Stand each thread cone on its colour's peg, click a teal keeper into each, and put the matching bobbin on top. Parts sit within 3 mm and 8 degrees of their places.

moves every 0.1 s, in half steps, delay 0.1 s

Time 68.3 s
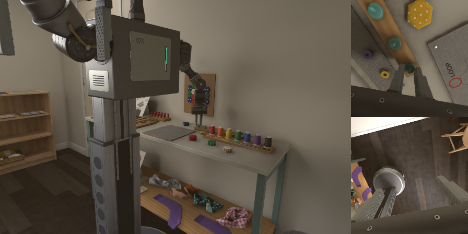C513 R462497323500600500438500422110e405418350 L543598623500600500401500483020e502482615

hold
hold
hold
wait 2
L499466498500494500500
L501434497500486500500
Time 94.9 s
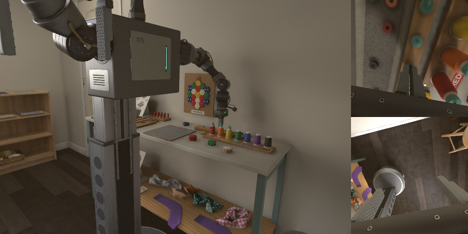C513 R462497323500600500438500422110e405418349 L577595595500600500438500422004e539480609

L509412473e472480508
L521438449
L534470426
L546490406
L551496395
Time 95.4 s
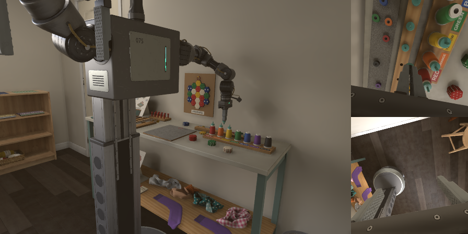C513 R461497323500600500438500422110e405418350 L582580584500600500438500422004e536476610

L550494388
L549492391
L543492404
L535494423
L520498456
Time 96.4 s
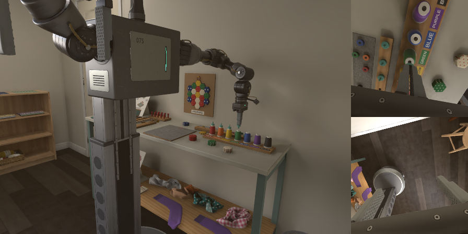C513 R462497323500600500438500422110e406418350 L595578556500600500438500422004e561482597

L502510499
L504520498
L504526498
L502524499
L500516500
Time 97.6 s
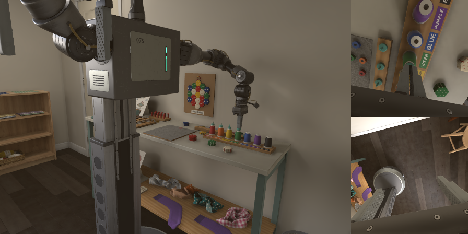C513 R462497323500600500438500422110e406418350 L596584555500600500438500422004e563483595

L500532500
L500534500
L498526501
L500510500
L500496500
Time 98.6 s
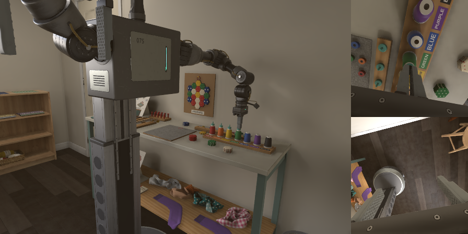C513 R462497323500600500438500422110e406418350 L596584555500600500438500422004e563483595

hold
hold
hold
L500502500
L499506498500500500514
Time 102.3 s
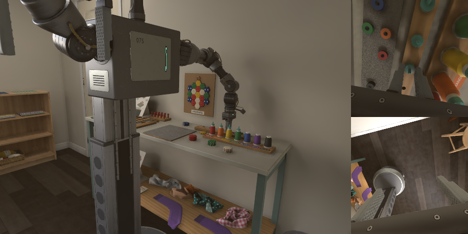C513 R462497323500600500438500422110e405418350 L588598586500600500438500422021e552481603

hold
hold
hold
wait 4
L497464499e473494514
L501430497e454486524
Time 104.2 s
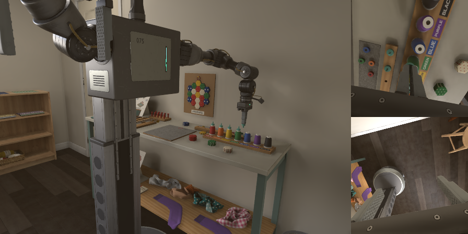C513 R462497323500600500438500422110e405418350 L603577553500600500438500422004e564482595

L517510464
hold
L500500500
hold
hold
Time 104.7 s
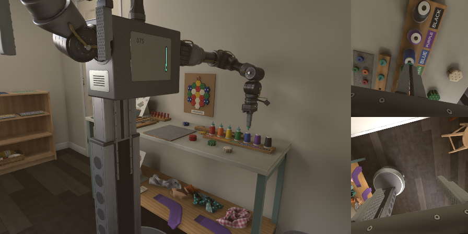C513 R462497323500600500438500422110e406418350 L606578547500600500438500422004e571484588

L500510500
L500520500
L501528502
L501526502
L498516501
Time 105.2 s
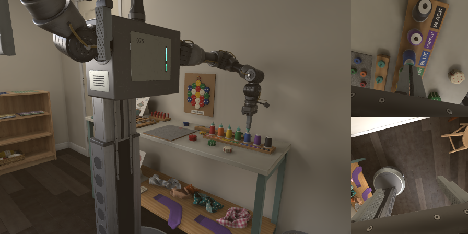C513 R462497323500600500438500422110e405418350 L606582547499600500438500422004e572485588

hold
hold
hold
hold
L501500502
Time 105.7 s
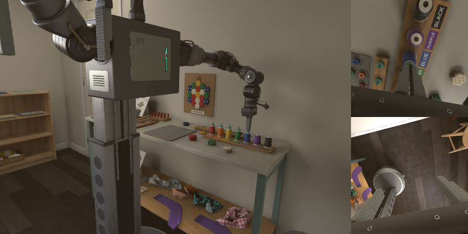C513 R462497323500600500438500422110e405418350 L606583546500600500438500422004e572486587

L501504502
L501514502
L500522500
L500528500
L498530501
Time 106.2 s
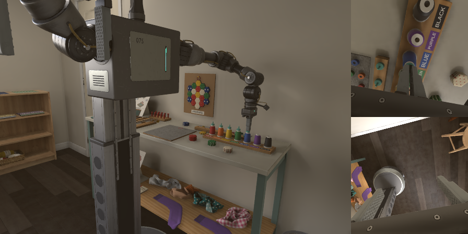C513 R461497322500600500438500422110e405418350 L606585547500600500438500422004e572486587

L498530501
L498518501
L498502501499500503500
L498492501
hold
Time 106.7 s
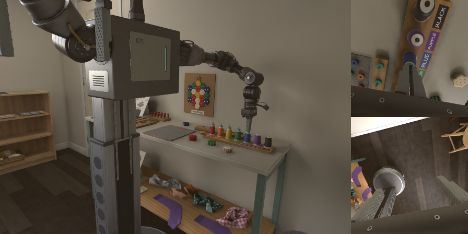C513 R462498323500600500438500422110e405419350 L606585547500600500438500422004e572486587

L498492501
hold
hold
hold
L500504500
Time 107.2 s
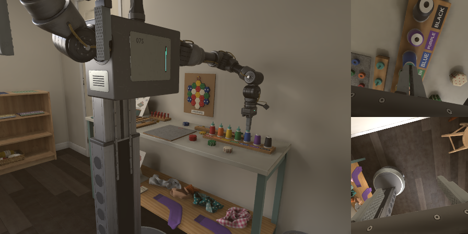C513 R462497322500600500438500422110e405418350 L606584547500600500438500422004e572486588

L500506500500500500514
L498506501
hold
L500500500
hold
hold
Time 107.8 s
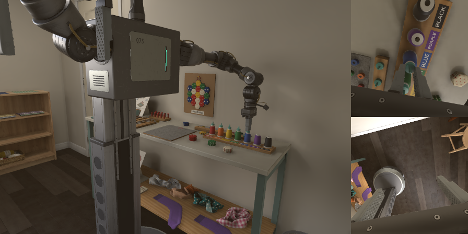C513 R462497323500600500438500422110e405418350 L606585547500600500438500422018e572486587

hold
L498474501500500500503
L497450506
L493450526
L486474552
L481508577
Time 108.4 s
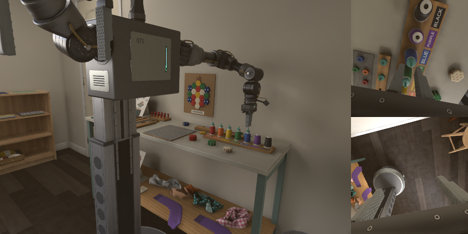C513 R462497322500600500438500422110e405418350 L606578549500600500438500422021e569484590

L479532594
Re500498500 L476550598e457496534
L477556595
L480554575
L485546557
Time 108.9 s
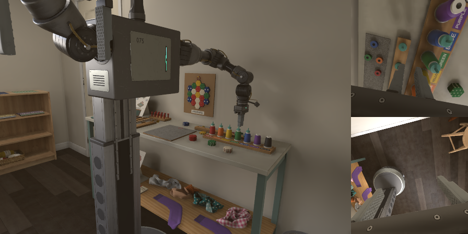C513 R462497323500600500438500422110e406418350 L601585570500600500438500422021e559482598

L493528531
L497512513
hold
hold
hold
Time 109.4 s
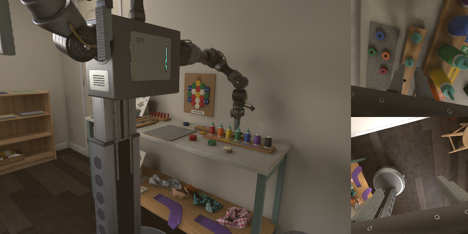C513 R462497323500600500438500422110e405418350 L599592578500600500438500422021e558481599

L502514499
L502528499
L502534499
L502530499
L502520499
hold
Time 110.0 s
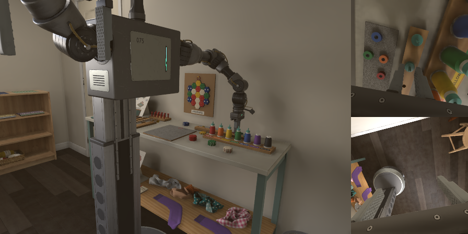C513 R462497323500600500438500422110e405418350 L599597577500600500438500422021e561483597

hold
L498498501500500500479
hold
hold
hold
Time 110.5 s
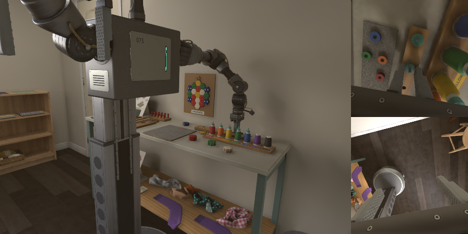C513 R462497323500600500438500422110e405418350 L599598578500600500438500422014e562483596

hold
hold
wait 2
L502466499
L503434496
L504410487
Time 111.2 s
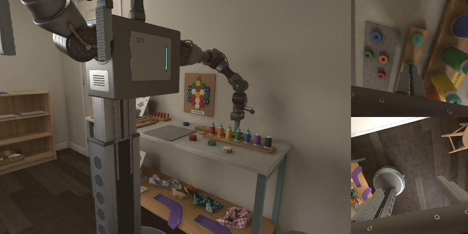C513 R462497323500600500438500422110e405418350 L599595577500600500438500422004e561483597

L509414473
L521438449
L534470426
L545488405
L551494395
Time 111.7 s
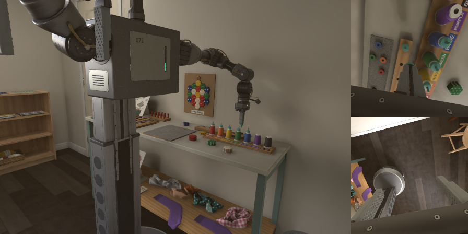C513 R461497323500600500438500422110e405418350 L604580566500600500438500422004e559481598

L553494389
L548492392
L542492402
L535494423e551508442
L520498456
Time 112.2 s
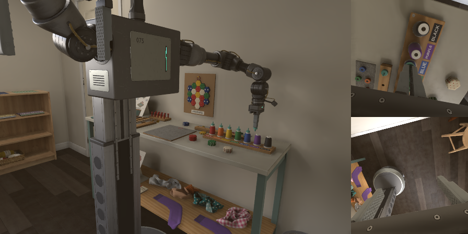C513 R462497322500600500438500422110e405418350 L616578541500600500438500422004e576486583

L507498483
hold
L499500503
hold
hold
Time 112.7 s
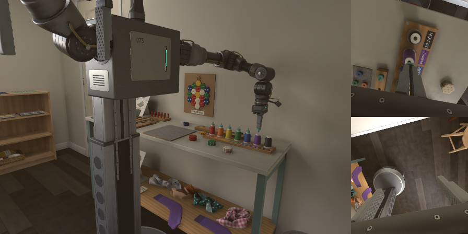C513 R462497323500600500438500422110e406418350 L618578537500600500438500422004e580486578

L500510500
L499520503
L499526503
L499524503
L500516500
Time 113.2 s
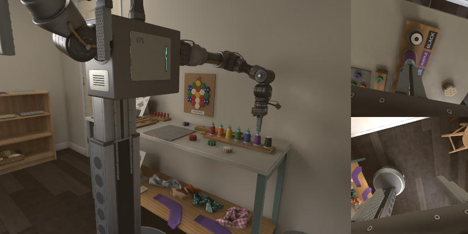C513 R462497323500600500438500422110e405418350 L618582538500600500438500422004e580487578

hold
hold
hold
L498508501
L498520501
L500528500
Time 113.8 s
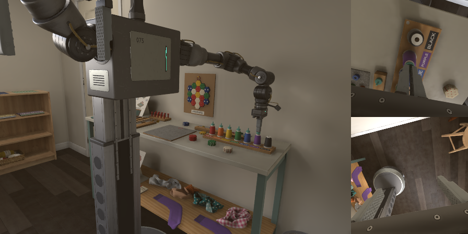C513 R462497323500600500438500422110e405418350 L618584538500600500438500422004e581488577

L500530500
L500532500
L500526500
L500512500
L500496500
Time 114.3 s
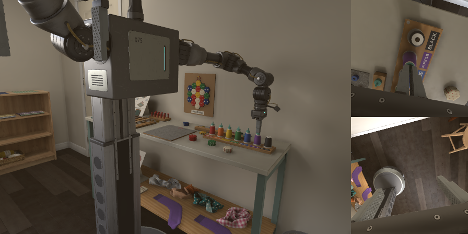C513 R461498322500600500438500422110e405418350 L618585538501600500438501421004e581488577

L500492500
hold
hold
hold
hold
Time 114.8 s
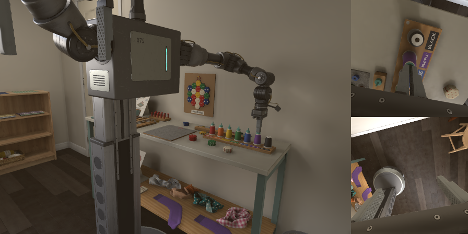C513 R462497323500600500438500422110e406418350 L618584537500600500438500422004e581488577

hold
L501504502
L500506500500500500514
hold
L499502498
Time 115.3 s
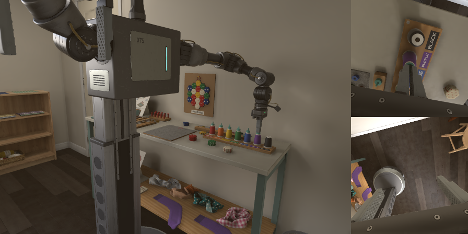C513 R462497323500600500438500422110e405418350 L618585538500600500438500422004e581488577

hold
hold
hold
L499474503
L498450505
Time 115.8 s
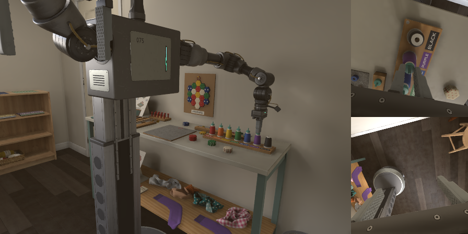C513 R462497323500600500438500422110e406418350 L618585537500600500438500422018e581488577

L494454523500500500503
L489482544
L481514573
L477536591
L476548602
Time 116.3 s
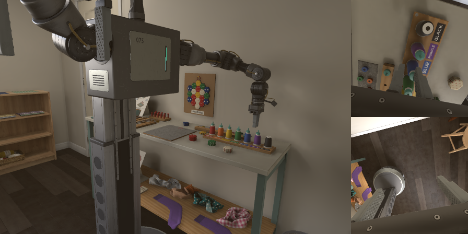C513 R462497322500600500438500422110e405418350 L615580547500600500438500422021e576486583

L478548601
L479548585
L484544560
L491528531
hold
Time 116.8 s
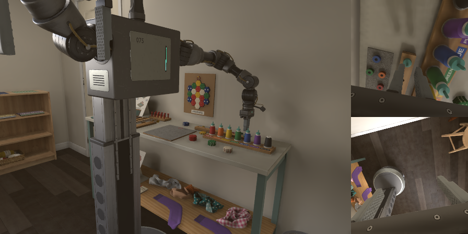C513 R462497323500600500438500422110e405418350 L610591568500600500438500422021e568485591

hold
L500500500
hold
L500508500
L501520497
L503532496
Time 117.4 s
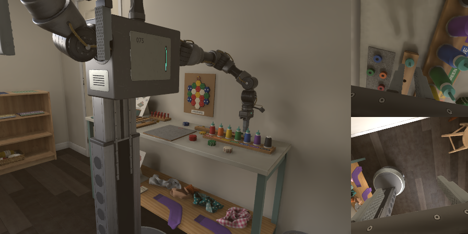C513 R462497323500600500438500422110e405418350 L610593568500600500438500422021e568485591

L502534499
L500526500
hold
L500502500
hold
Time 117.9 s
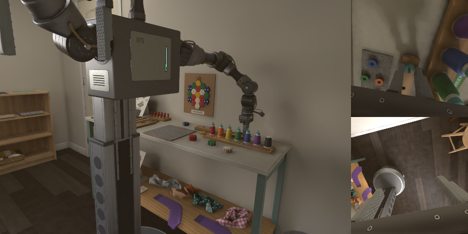C513 R462497323500600500438500422110e405418350 L610599568500600500438500422021e570487589

L500500500502500499479
hold
L502500499500500500500
hold
hold
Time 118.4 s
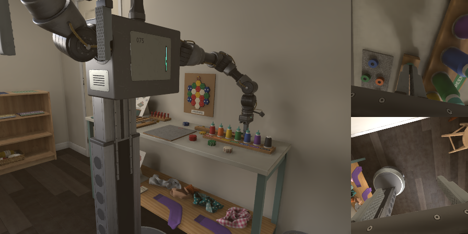C513 R462497323500600500438500422110e405418350 L610599568500600500438500422004e570487589

hold
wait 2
L500466500500498500500
L501434497500496500500
L505410488500492500500
L509412473500490500500
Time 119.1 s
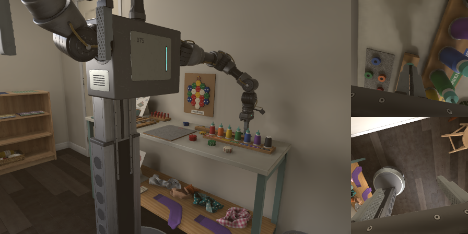C513 R462497323500600500438500422110e406418350 L611593568500600500439500421004e568485591

L521438449500490500500
L534470426501490502500
L545490405501488502500
L550494396501488502500e567516429
L550494388500488500500e567512420
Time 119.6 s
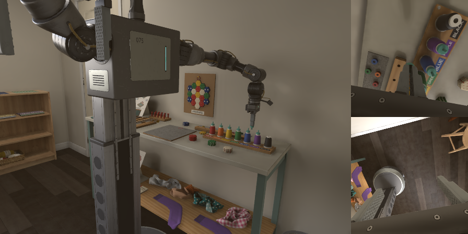C513 R462497323500600500438500422110e405418350 L617580555500600500446500416004e573485587

L548492392500488500500e564508415
L541492405500488500500
L533494424500490500500
L520498456
L509500482499498498500
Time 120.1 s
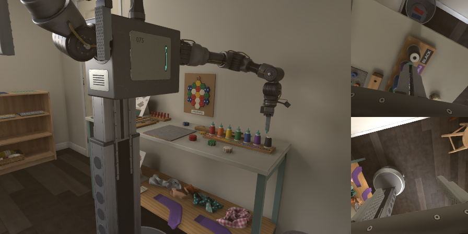C513 R462497322500600500438500422110e405418350 L628578530499600500455500411004e587488568

hold
hold
hold
L500510500
L501520502
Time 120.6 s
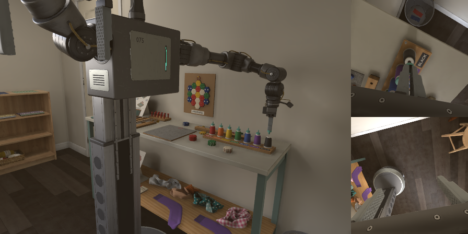C513 R462497323500600500438500422110e405418350 L629578528500600500456500410004e588488566

L499526503
L499524503
L500516500
L500506500
hold
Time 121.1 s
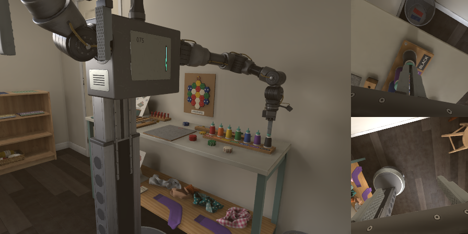C513 R462497323500600500438500422110e405418350 L629583528500600500456500410004e588490565

hold
L500510500
L500520500
L500526500
L500530500
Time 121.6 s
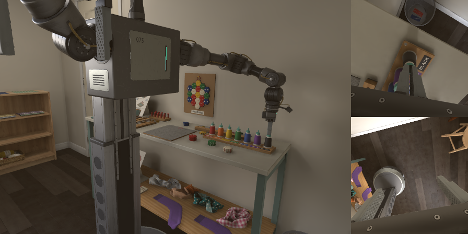C513 R462497323500600500438500422110e405418350 L629585528500600500456500410004e588491565

L500530500
L500528500
L500512500
L500496500
L500492500
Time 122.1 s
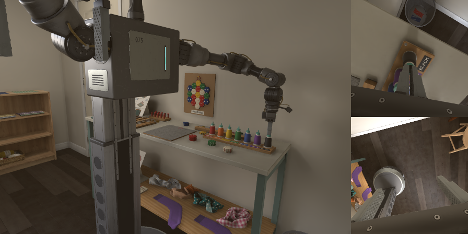C513 R461498322500600500438500422110e405418349 L629585528501600500456500410004e588491565

hold
hold
hold
hold
hold
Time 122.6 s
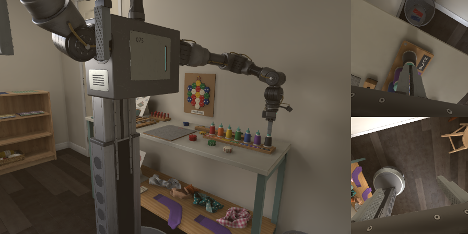C513 R461497322500600500438500422110e405418350 L629584528501600500456500410004e588490565

L501504502
L498506501500500500514
L498506501
hold
hold
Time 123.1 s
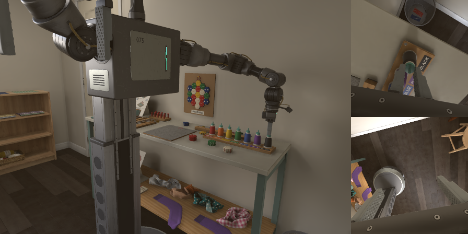C513 R462497323500600500438500422110e405418350 L629585528500600500456500410018e588491565

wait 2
L500470500500494500515
L499442503500488500500
L498434514500482500500
L494452532500480500500
L492486558500474500500
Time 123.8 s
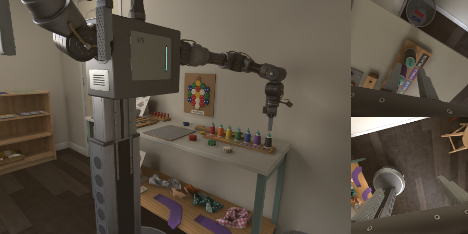C513 R462497322500600500438500422110e405418350 L629576529500600500462500408033e587488568

L488516581500470500500
L485534598501464502500
L484538605500462500500
L484538608500462500500
L484538608500462500500
